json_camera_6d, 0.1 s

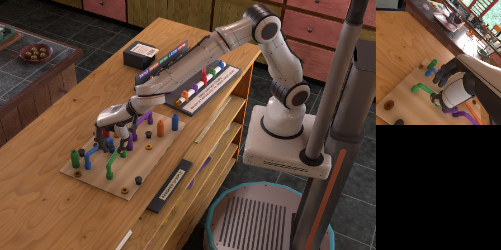R -262 79 1605, -5 75 66, -95 -23 20, 28, tips 21 42 177, 34 91 178, 9 91 178, -14 57 93, -30 55 84. Base. Camera 1234, 5 -75 -65
{"arm": {"position": [-0.262, 0.079, 1.605], "rotation": [-0.306, 0.617, -0.725, -0.951, -0.234, 0.201], "gripper": 0.028, "thumb": [0.021, 0.042, 0.177], "index": [0.034, 0.091, 0.178], "middle": [0.009, 0.091, 0.178], "ring": [-0.014, 0.057, 0.093], "little": [-0.030, 0.055, 0.084]}, "base": [0.000, 0.000, 0.000]}

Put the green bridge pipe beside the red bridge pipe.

{"arm": {"position": [-0.262, 0.086, 1.611], "rotation": [-0.314, 0.615, -0.723, -0.948, -0.239, 0.208], "gripper": 0.028, "thumb": [0.021, 0.041, 0.177], "index": [0.034, 0.090, 0.178], "middle": [0.009, 0.090, 0.178], "ring": [-0.014, 0.057, 0.093], "little": [-0.030, 0.055, 0.084]}, "base": [0.000, 0.000, 0.000]}
